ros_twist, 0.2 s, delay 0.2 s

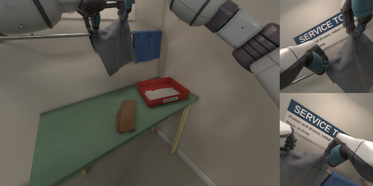R 949 -142 474, 46 21 -86, 82 26 50, 1, tips 22 51 152, 30 71 153, 6 73 154. L 900 16 415, 61 6 -79, -76 -24 -61, 10, tips 22 -43 153, 30 -73 155, 6 -75 155. Base. Head -17 33. Camera 266 -26 437, 80 -25 -54, -29 -96 0

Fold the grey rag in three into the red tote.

right_twist: {linear: {x: 0.000, y: 0.000, z: 0.000}, angular: {x: 0.00, y: 0.00, z: 0.00}}
right_gripper: {position: 0.001}
right_thumb: {thumb_x: 0.000, thumb_y: 0.000, thumb_z: 0.000}
right_index: {index_x: 0.000, index_y: 0.000, index_z: 0.000}
right_middle: {middle_x: 0.000, middle_y: 0.000, middle_z: 0.000}
left_twist: {linear: {x: -0.007, y: 0.000, z: 0.014}, angular: {x: 0.00, y: 0.00, z: 0.00}}
left_gripper: {position: 0.000}
left_thumb: {thumb_x: 0.000, thumb_y: 0.000, thumb_z: 0.000}
left_index: {index_x: 0.000, index_y: 0.000, index_z: 0.000}
left_middle: {middle_x: 0.000, middle_y: 0.000, middle_z: 0.000}
cmd_vel: {linear: {x: 0.000, y: 0.000}, angular: {z: 0.00}}
head: {pan: 0.00, tilt: 0.00}
